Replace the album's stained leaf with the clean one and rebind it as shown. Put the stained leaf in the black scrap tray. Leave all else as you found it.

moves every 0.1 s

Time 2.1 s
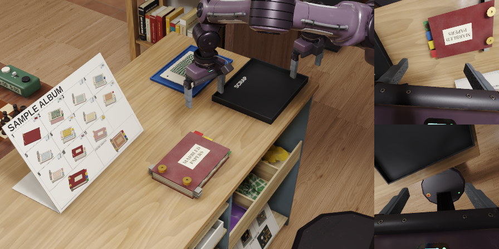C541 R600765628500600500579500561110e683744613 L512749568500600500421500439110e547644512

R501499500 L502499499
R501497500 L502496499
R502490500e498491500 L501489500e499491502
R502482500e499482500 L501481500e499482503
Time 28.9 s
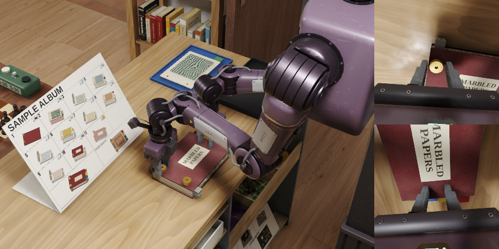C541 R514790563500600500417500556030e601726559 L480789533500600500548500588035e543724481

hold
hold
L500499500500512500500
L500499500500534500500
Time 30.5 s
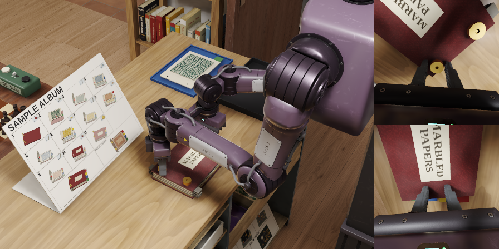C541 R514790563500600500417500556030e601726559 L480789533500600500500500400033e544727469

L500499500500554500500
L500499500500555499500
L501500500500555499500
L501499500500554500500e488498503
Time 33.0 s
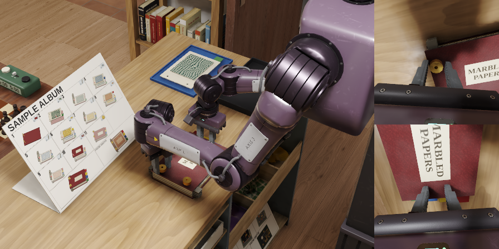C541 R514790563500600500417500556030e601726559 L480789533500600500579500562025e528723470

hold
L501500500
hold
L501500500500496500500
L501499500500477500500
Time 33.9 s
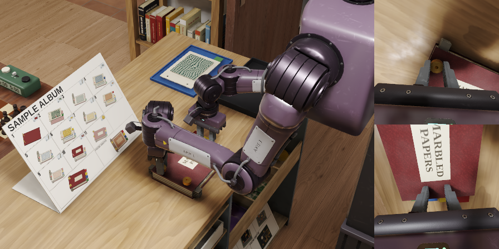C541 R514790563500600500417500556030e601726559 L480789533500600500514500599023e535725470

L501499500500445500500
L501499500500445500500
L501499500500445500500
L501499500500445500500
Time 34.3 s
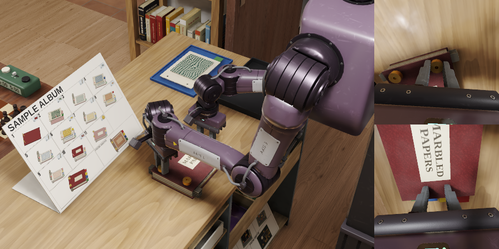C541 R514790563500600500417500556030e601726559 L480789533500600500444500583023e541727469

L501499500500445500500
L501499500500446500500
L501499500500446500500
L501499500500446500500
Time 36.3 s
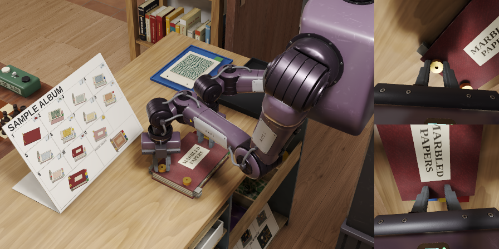C541 R514790563500600500417500556030e601726559 L480789533500600500600500505023e543724481

L501499500500445500500e500500501
L501499500500445500500e500500501
L501499500500449500510e500500501
L501499500500468500500
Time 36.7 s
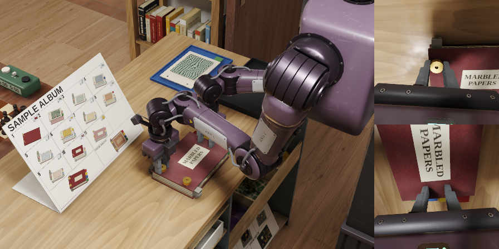C541 R514790563500600500417500556030e601726559 L480789533500600500564500577023e543724481

hold
hold
hold
hold
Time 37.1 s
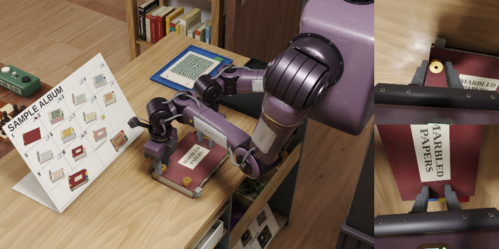C541 R514790563500600500417500556030e601726559 L480789533500600500549500587033e543724481

L501500500500504500500
L501500500500523500500
L500499499500544500500
L500499499500553500500
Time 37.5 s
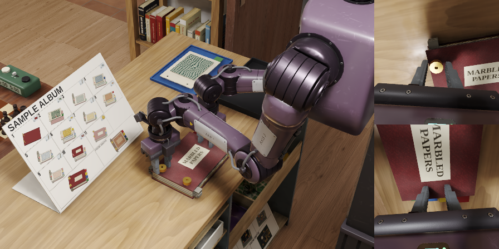C541 R514790563500600500417500556030e601726559 L480789533500600499582500558033e543725478

L501500499501554500500
L501499500501554500500
L501499500500555500500
L501500500500554500500
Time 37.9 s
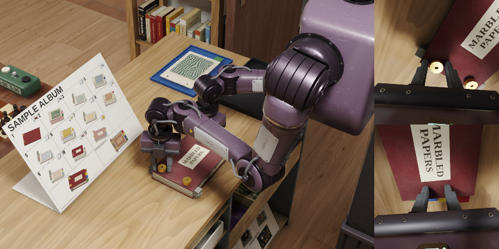C541 R514790563500600500417500556030e601726559 L480789533500600499599500488033e543726473

L501499500501554500500
L501499499501554500500
L500499500500554500500
L501500500500554500500
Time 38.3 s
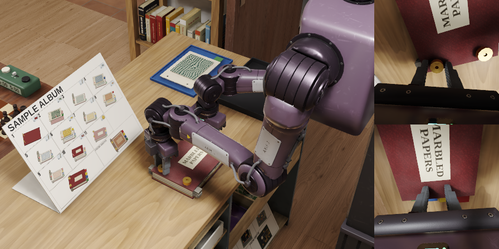C541 R514790563500600500417500556030e601726559 L480789533500600500549500413033e544727470

L501500500500555500500
L501500500500555500500
L500499500500554500500
L501499500500554499500
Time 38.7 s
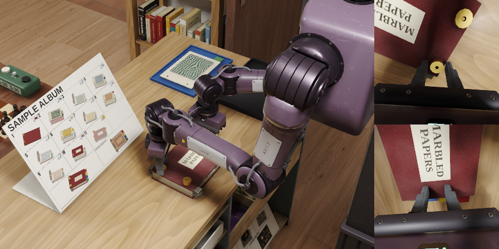C541 R514790563500600500417500556030e601726559 L480789533500600500478500402033e543727469

L501499500500554499500
L501499500500554500500e489498503
L500499499500554500500
L501500500500554500500
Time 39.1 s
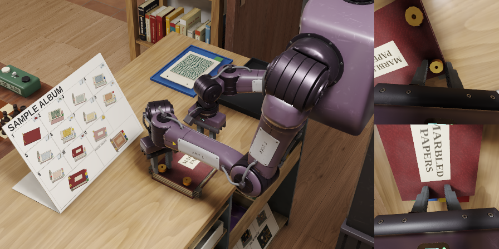C541 R514790563500600500417500556030e601726559 L480789533500600500408500460033e540726469

L501500501500554500500
L501499500500554500500
L501499499500554500500
L501500500500555499500
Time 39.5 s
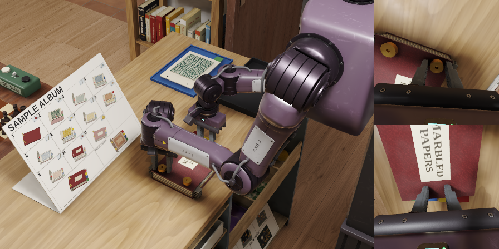C541 R514790563500600500417500556030e601726559 L480789533499600500409499541033e534725470

L501499500500555499500
L501499499500554500500e487496501
L501499500500553500500e497499501
L502499500500554500500e499500502
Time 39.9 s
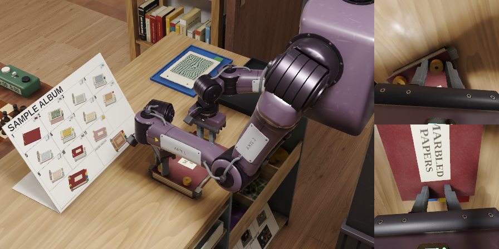C541 R514790563500600500417500556030e601726559 L480789533500600500468500595033e529723470

L501499500500555500500e496499501
L501500500500555500500e496498500
L501499500500554500500e497498500
L501499500500555500500e499499501
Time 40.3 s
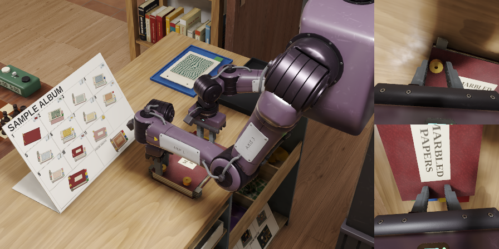C541 R514790563500600500417500556030e601726559 L480789533500600500549500587033e528723470

L501499500500551500500e499500501
L501500500500531500500
L501499499500511500500
hold
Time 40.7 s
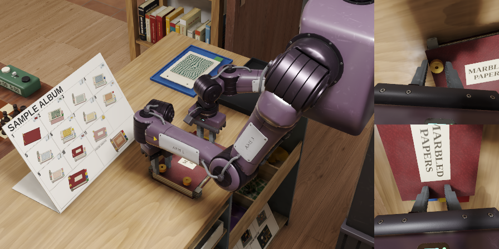C541 R514790563500600500417500556030e601726559 L480789533500600500579500562033e527723470

L501499500
L501500501500500500467
hold
hold
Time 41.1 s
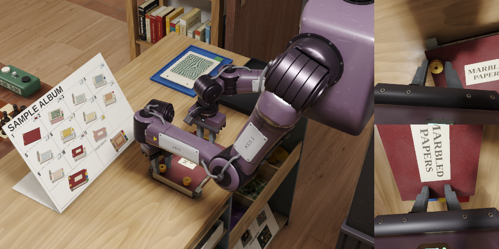C541 R514790563500600500417500556030e601726559 L480789533500600500579500562026e527723470

hold
L501498500
hold
L501498500500496500500
L501498500500477501500e512504501
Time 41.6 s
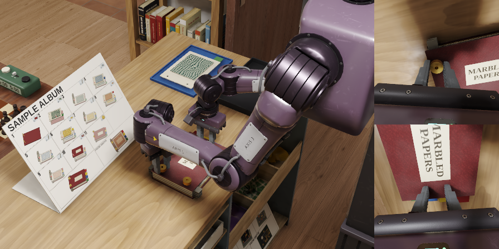C541 R514790563500600500417500556030e601726559 L480789533500600500577500564025e528723470

L501498500500456501500
L501498500500446500500
L501498500500445500500
L501498500500445500500
